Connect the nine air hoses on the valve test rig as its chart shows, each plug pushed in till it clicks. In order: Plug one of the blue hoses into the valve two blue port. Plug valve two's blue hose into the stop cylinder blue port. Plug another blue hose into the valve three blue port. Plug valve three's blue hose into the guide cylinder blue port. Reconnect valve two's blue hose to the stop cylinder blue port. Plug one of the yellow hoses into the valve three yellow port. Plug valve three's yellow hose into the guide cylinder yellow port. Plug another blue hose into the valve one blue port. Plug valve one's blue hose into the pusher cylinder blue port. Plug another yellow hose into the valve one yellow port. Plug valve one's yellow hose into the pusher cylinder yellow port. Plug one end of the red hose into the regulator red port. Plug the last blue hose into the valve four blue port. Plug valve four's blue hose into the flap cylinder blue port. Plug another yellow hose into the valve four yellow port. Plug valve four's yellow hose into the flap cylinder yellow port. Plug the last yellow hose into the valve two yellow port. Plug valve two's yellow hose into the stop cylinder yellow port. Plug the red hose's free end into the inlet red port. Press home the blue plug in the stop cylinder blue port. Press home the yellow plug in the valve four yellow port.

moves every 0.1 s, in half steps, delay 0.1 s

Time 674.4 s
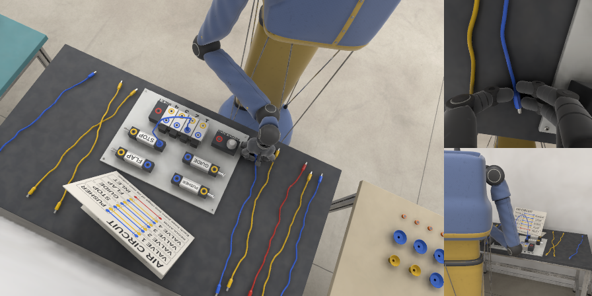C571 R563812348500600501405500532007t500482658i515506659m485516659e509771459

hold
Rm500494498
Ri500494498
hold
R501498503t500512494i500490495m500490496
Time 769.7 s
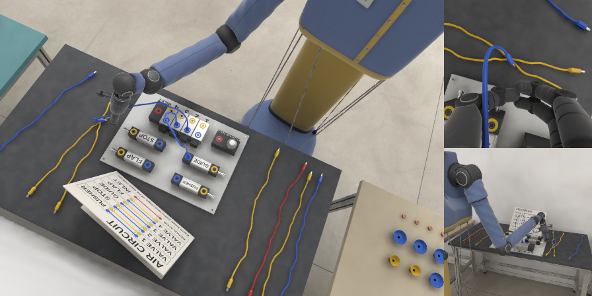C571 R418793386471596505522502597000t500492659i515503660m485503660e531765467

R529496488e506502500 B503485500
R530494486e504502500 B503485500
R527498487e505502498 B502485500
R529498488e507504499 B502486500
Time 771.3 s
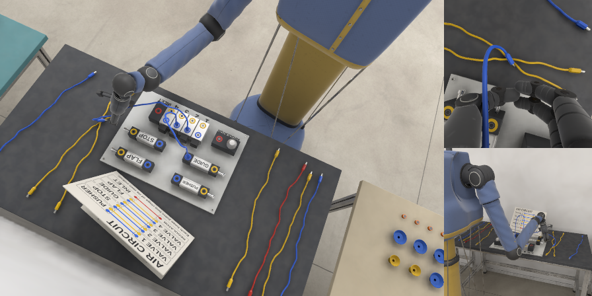C571 R418793386471596505523502597000t500492659i515503660m485503660e514766481

R519496495e503500497 B502491500
R518496494e504502495 B502492500
R517498490e502502494 B501492500
R516498492e502502496 B501492500
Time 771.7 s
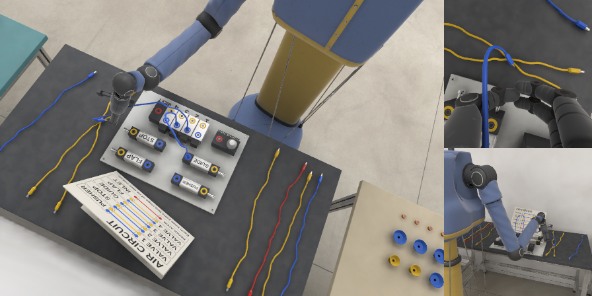C571 R417793387471596505522502597000t500492659i515503660m485503660e511766483

R515496495e503500497 B501492500
R514496497e504502495 B501493500
R515496495e504502495 B501494500
R515498495 B501495500
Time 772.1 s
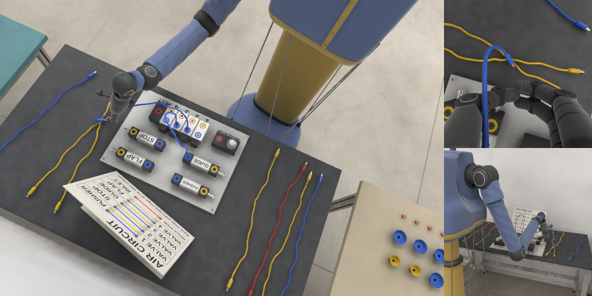C571 R417793387471596505522502597000t500492659i515503660m485503660e509766485

R513496495 B501495500
R512496497 B501495500
R510496496 B501495500
R510498498 B501496500
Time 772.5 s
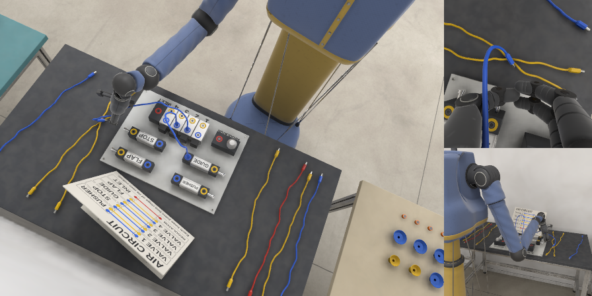C571 R418793387471596505522502597000t500492659i515503660m485503660e507766486

R507498499 B501497500
R509496499 B500497500
R508496497 B500497500
hold
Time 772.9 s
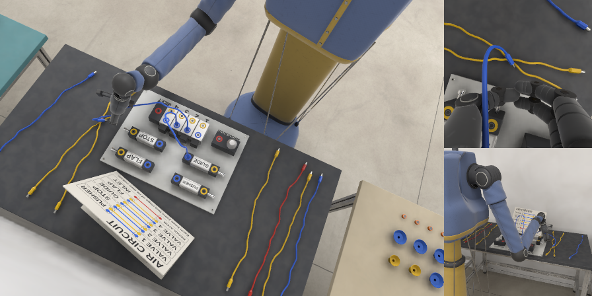C571 R418793387471596505522502597000t500492659i515503660m485503660e505766487

R504498500 B501499500
hold
R504496500
hold
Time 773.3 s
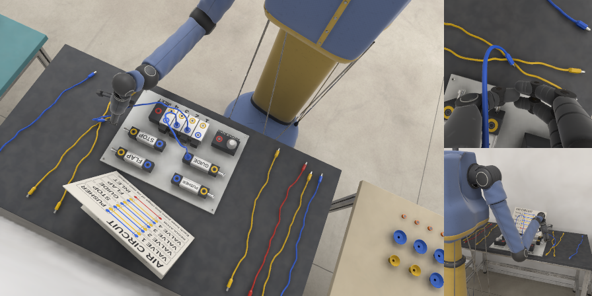C571 R417793386471596505522502597000t500492659i515503660m485503660e505766487

hold
hold
hold
hold
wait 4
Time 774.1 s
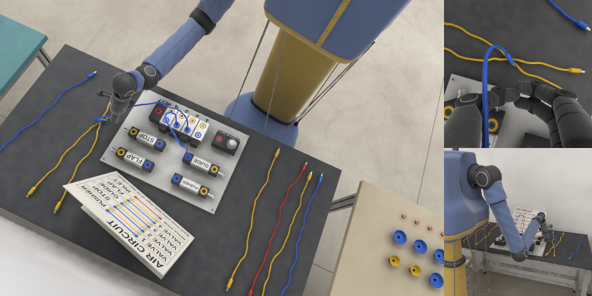C571 R418793387471596505522502597000t500492659i515503660m485503660e505766487

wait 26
R490496502499500497500
R476496505497500497500
R463498506498500495500
R456496507497500492500
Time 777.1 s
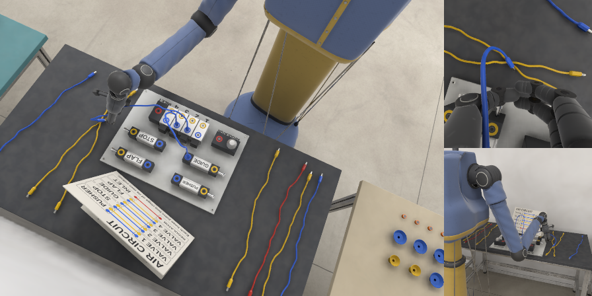C571 R413793387474597503522503597000t500492659i515503660m485503660e507767483

R450494509497500492500
R452496510498500495500
R451494512
R453492515500500500500
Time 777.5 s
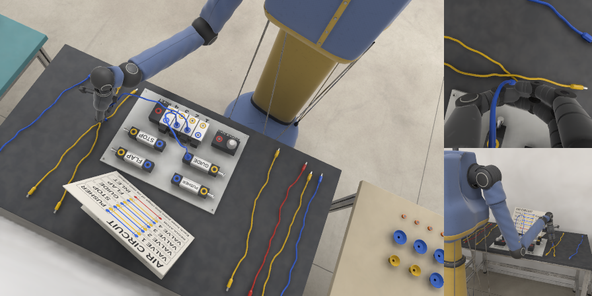C571 R402793389479598501523503597000t500492659i515503660m485503660e506767474

R452494517
R456502516499500502500
R463516515
R470528514
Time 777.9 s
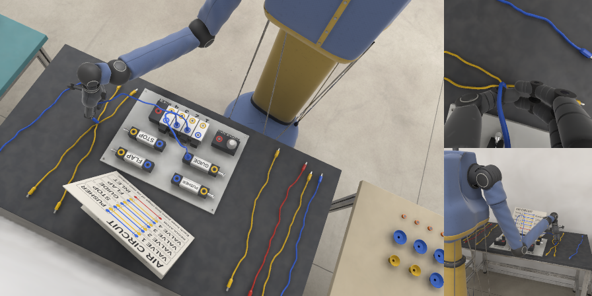C571 R392794393479598501522504597000t500492659i515503660m485503660e504766470

R482530507
R490528504
R497524503
R500518504
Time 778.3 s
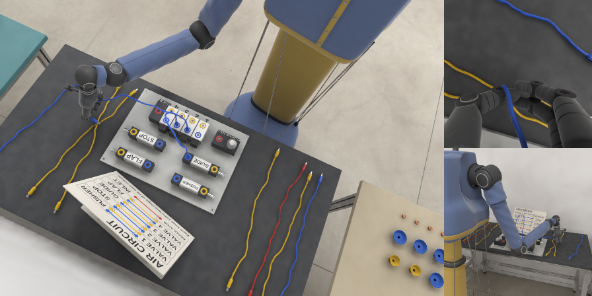C571 R389801394479598501522504597000t500492659i515503660m485503660e505766469

hold
hold
R503496499
hold
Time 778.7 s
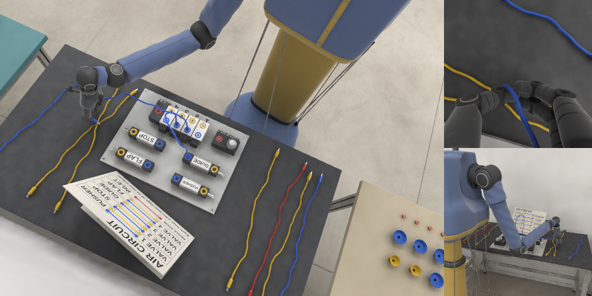C571 R389802394478598501522504597000t500492659i515503660m485503660e505767469

hold
hold
R500498500
R498500499
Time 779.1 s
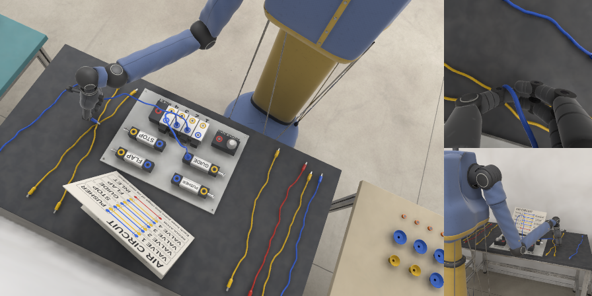C571 R389803394478598501522504597000t500492659i515503660m485503660e505767469

R498498499
hold
hold
hold
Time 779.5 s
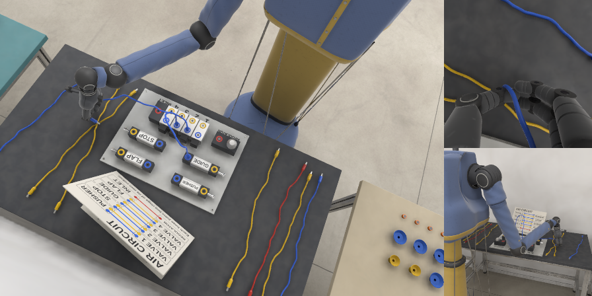C571 R388803394478598501522504597000t500492659i515503660m485503660e505766469

hold
hold
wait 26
R504476500
R504456500
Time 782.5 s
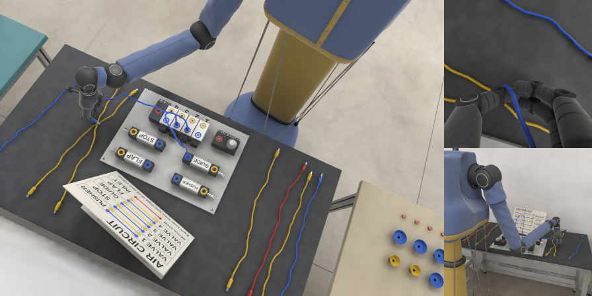C571 R389801394478598501522504597000t500492659i515503660m485503660e505766469

R504446500
R504446500
R504448500
R505452498
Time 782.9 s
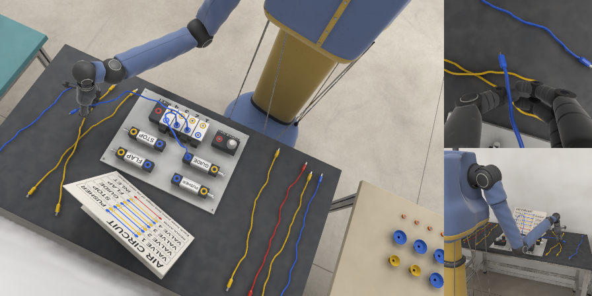C571 R389791394478598501522504597000t500492659i515503660m485503660e501765470

R504468500
hold
hold
hold
